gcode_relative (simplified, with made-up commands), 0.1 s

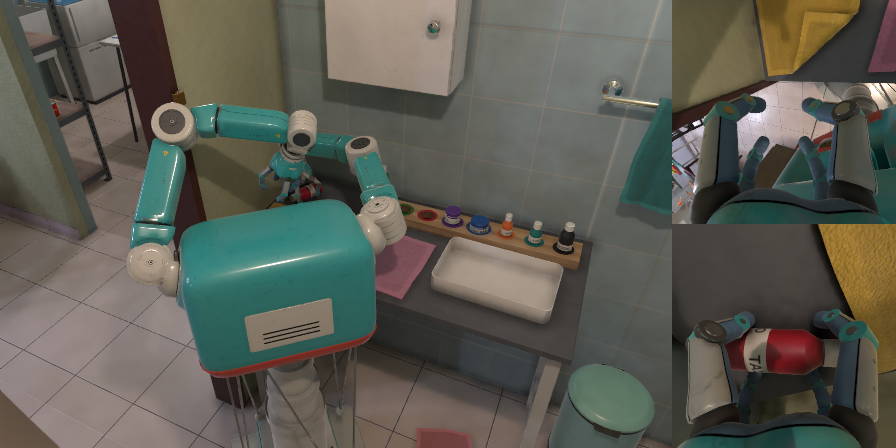R 611 -188 17, 4 -13 -99, 47 88 -10, 84, tips 0 -49 123, 49 0 123, 0 48 123, -48 0 123. L 268 -56 276, 34 30 -89, 1 -95 -31, 56, tips 0 34 123, 35 0 123, 0 -35 123, -35 0 123. Base. Camera -925 95 1020, 78 -20 -59, -27 -96 -3

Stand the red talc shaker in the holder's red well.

T1 G91 G1 X0.0 Y0.0 Z0.0 A0.0 B0.0 C0.0 S78.2
T1 M100 (thumb) 0.0 5.2 0.0
T1 M100 (index) -5.2 0.0 -0.3
T1 M100 (middle) 0.0 -5.5 -0.4
T1 M100 (ring) 4.3 0.0 0.0
T2 G91 G1 X0.0 Y0.0 Z0.0 A0.0 B0.0 C0.0 S55.7
